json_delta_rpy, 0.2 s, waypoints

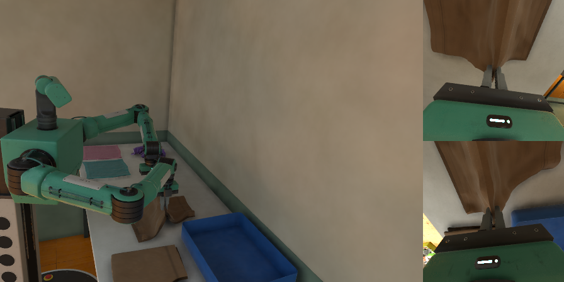R 559 -37 127, 0 0 -100, 93 38 0, 8. L 477 167 127, 0 0 -100, -93 -36 0, 8. Base. Camera 585 -1276 889, 12 94 -32, 99 -9 11

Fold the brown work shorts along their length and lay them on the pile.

{"right": {"position": {"x": 0.0, "y": 0.0, "z": 20.0}, "rotation": {"roll": -0.2, "pitch": 0.2, "yaw": 0.6}, "grip": 0.05}, "left": {"position": {"x": 0.0, "y": 0.0, "z": 20.0}, "rotation": {"roll": -0.3, "pitch": 0.1, "yaw": 0.0}, "grip": 0.06}, "base": {"forward": 0.1, "left": -0.1, "turn_left": 0.0}}
